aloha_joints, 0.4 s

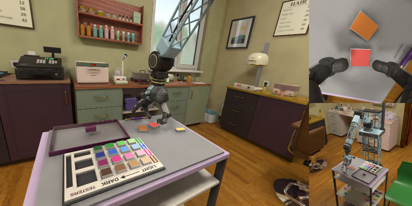R joints -10 52 -8 90 10 36 -10, 802 62 47, 3 1 -100, 99 11 3, 45, tips 0 -35 158, 30 125 156, 0 33 160, -30 124 157. Torso joints 547. Base. Camera 301 490 329, 73 -62 -28, -62 -78 8
[-0.172, 0.908, -0.131, 1.579, 0.183, 0.631, -0.169, 0.29, 0.000, -0.035, 0.158, 0.030, 0.125, 0.156, 0.000, 0.033, 0.160, -0.030, 0.124, 0.157, 0.547, 0.000, 0.000, 0.000]

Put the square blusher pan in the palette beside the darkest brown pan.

[-0.169, 0.917, -0.130, 1.574, 0.184, 0.629, -0.170, 0.29, 0.000, -0.035, 0.158, 0.030, 0.126, 0.156, 0.000, 0.032, 0.160, -0.030, 0.124, 0.157, 0.546, 0.000, 0.000, 0.000]
